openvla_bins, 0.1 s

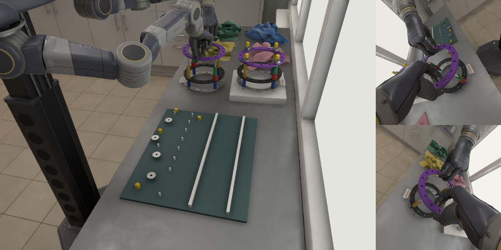R 40 -267 1114, 5 79 61, 40 -58 71, 16, tips 15 32 124, 24 62 125, 7 63 126, -10 43 56, -22 41 51. L 73 -364 1236, 5 79 62, -1 -62 79, 16, tips 15 -32 124, 24 -62 125, 6 -64 125, -10 -43 56, -22 -41 51. Base. Camera 641, -4 -79 -62

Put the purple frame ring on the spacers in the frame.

128 129 129 128 130 125 3 128 128 128 128 128 128 128 128 128 128 128 128 128 128 128 128 129 129 128 130 125 2 128 128 128 128 128 128 128 128 128 128 128 128 128 128 128 128 128 128
